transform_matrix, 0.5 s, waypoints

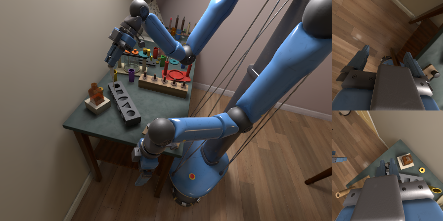R 592 -86 1078, 54 37 -76, 57 -82 0, 13. L 511 281 865, 26 0 -97, 0 -100 0, 94. Base. Camera 552 532 1439, -26 -65 -71, -97 21 15
right matrix: 0.620 0.571 0.539 0.592 0.432 -0.821 0.373 -0.086 0.655 0.002 -0.756 1.078; gripper: 0.013
left matrix: 0.966 -0.002 0.259 0.511 -0.002 -1.000 0.002 0.281 0.259 -0.003 -0.966 0.865; gripper: 0.094
base: 0.000 0.000 0.000

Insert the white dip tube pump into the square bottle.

right matrix: 0.673 0.358 0.648 0.683 0.261 -0.934 0.245 -0.145 0.692 0.004 -0.721 1.089; gripper: 0.000
